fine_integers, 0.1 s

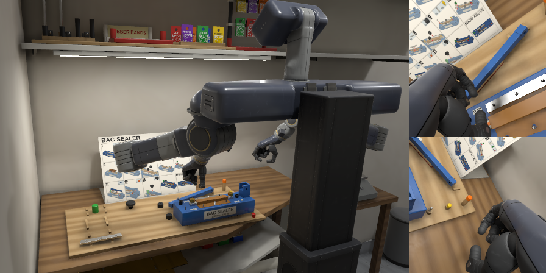R 517 -261 179, 0 0 -100, 78 62 0, 10, tips 17 30 107, 18 65 108, 7 44 74, -10 40 66, -22 39 60. L 470 80 129, -11 1 -99, -99 -11 11, 13, tips 18 -27 107, 17 -66 108, 6 -43 74, -10 -40 66, -21 -39 60. Base. Camera -678 569 657, 88 -40 -25, -40 -92 3
51701,-26061,17885,13647,28265,12,960,1727,2966,10654,1752,6465,10766,650,4387,7394,-981,4019,6566,-2150,3861,5970,46969,7985,12872,22915,-20531,-1376,1273,1760,-2706,10682,1726,-6641,10799,638,-4316,7423,-970,-3976,6609,-2142,-3873,5966,0,0,0

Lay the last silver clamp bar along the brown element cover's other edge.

50682,-27882,17907,14142,28035,24,1001,1718,2913,10651,1714,6447,10751,648,4391,7408,-987,4021,6550,-2129,3859,5975,46979,7996,12882,22919,-20534,-1376,1293,1756,-2714,10681,1706,-6635,10797,636,-4325,7443,-975,-3972,6601,-2121,-3868,5972,1,-1,344
